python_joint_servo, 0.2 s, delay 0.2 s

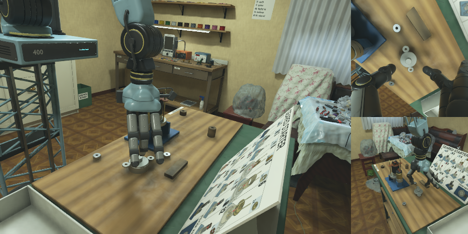R joints 14 40 6 119 -12 20 50, 616 -88 111, 2 -1 -100, 67 -74 2, 69, tips 0 -48 176, 30 124 158, 0 45 178, -30 119 162. Torso joints 629. Base. Camera 913 -564 426, -35 86 -38, 91 41 10
arm.servo_j([0.238, 0.704, 0.100, 2.078, -0.212, 0.354, 0.874])
arm.gripper.move(0.069)
arm.move_thumb(0.000, -0.048, 0.176)
arm.move_index(0.030, 0.124, 0.158)
arm.move_middle(0.000, 0.045, 0.178)
arm.move_ring(-0.030, 0.119, 0.162)
torso.move(0.629)
base.move(0.000, 0.000, 0.000)

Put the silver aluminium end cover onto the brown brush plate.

arm.servo_j([0.258, 0.788, 0.123, 2.064, -0.317, 0.290, 0.709])
arm.move_index(0.030, 0.124, 0.157)
arm.move_ring(-0.030, 0.124, 0.157)
